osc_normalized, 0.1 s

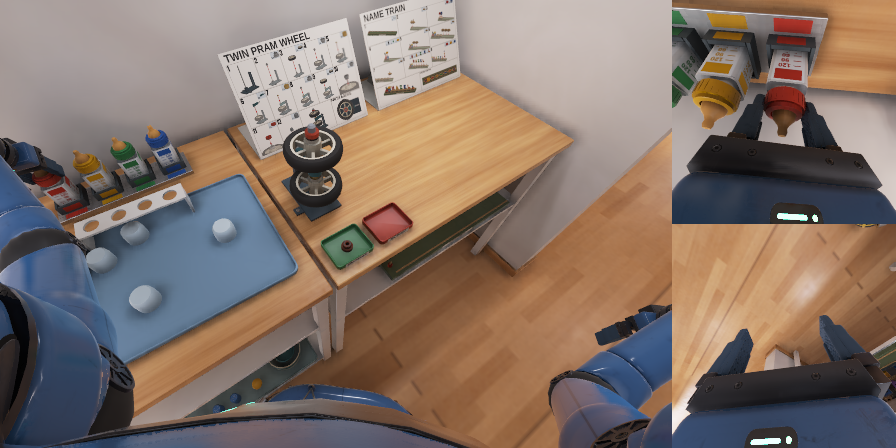R 366 -642 711, 0 0 -100, 0 100 0, 94. L 542 796 903, 42 26 -87, -53 85 -1, 53. Base. Head 7 55. Camera 101 9 1448, 57 7 -82, 12 -99 0

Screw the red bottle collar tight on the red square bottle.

[0.000, 0.000, 0.000, 0.000, 0.000, 0.000, -1.00, 0.004, -0.002, 0.006, 0.009, 0.002, -0.136, -0.36, 0.000, 0.000, 0.000, 0.000, 0.000]
